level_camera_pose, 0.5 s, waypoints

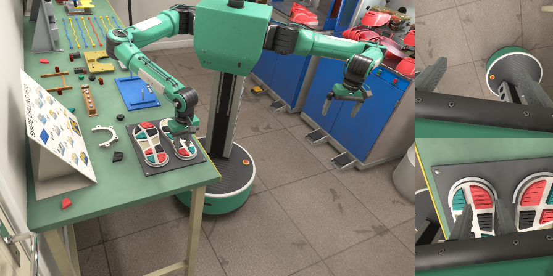R -25 775 892, -1 100 0, -86 -1 -51, 35. L 593 647 1007, 0 100 0, -100 0 -3, 110. Base. Camera 1700, 6 63 77, 100 -9 0
R494694473499600500414499449035 L648662502500600500400500497110 B500500500

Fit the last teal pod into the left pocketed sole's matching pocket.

R469677484500600500407500464046
